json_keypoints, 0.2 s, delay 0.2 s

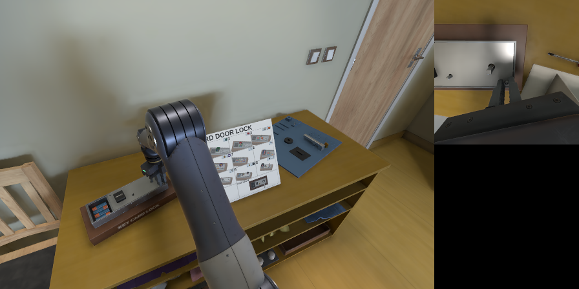R 593 -9 90, -1 0 -100, 37 -93 0, 12. Base. Camera 12 106 734, 64 -43 -64, -55 -83 0
{"arm": {"points": [594.6, -8.7, 210.0, 587.4, 6.2, 90.1, 599.4, -23.4, 90.0]}, "base": [0.0, 0.0, 0.000]}

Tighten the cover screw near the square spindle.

{"arm": {"points": [594.0, -8.6, 209.2, 597.1, 4.4, 89.3, 589.9, -21.1, 89.2]}, "base": [0.0, 0.2, 0.000]}
